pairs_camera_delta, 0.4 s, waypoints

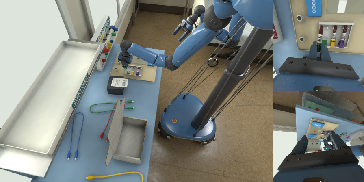R 315 -418 1287, -56 63 53, 35 76 -54, 78. L -87 -194 1284, -8 45 89, 94 33 -8, 15. Base. Camera 1860, 1 -58 -81

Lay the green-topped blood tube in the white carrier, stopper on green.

R: position x=+0 y=+0 z=+0 | L: position x=+15 y=+14 z=+11 rotation rx=+14.4 ry=+3.7 rz=-10.3 grip=-4 | base forward=+0 left=+0 turn_left=+0.0
